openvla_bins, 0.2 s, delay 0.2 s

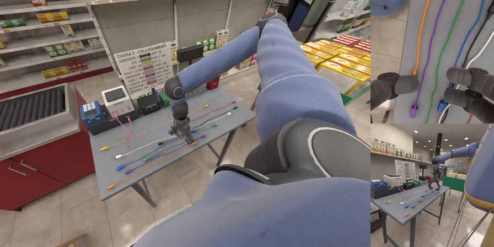R -10 85 827, 6 58 81, -66 -59 47, 33, tips 0 -29 159, 15 27 160, -15 27 160. Base. Head -36 50. Camera 774, 0 -64 -77

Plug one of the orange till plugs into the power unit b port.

139 137 136 127 135 136 56 128 128 128 128 128 128 128 128 128 128 128 128 128 128
